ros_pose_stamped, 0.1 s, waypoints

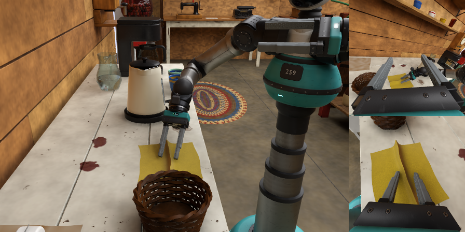R 385 -220 16, 63 31 -71, 44 -90 0, 39. L 356 45 402, 32 -95 -7, -87 -32 37, 80. Camera 984 353 507, -68 -62 -40, -68 74 0
right_pose: {position: {x: 0.3849, y: -0.2203, z: 0.0159}, orientation: {x: -0.901, y: -0.208, z: -0.371, w: 0.084}}
right_gripper: {position: 0.0387}
left_pose: {position: {x: 0.3557, y: 0.0448, z: 0.4023}, orientation: {x: 0.663, y: -0.308, z: 0.469, w: 0.495}}
left_gripper: {position: 0.0800}

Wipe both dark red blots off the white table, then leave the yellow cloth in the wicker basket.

right_pose: {position: {x: 0.3844, y: -0.2211, z: 0.0139}, orientation: {x: -0.902, y: -0.207, z: -0.370, w: 0.082}}
right_gripper: {position: 0.0287}
left_pose: {position: {x: 0.3561, y: 0.0446, z: 0.4021}, orientation: {x: 0.663, y: -0.308, z: 0.469, w: 0.495}}
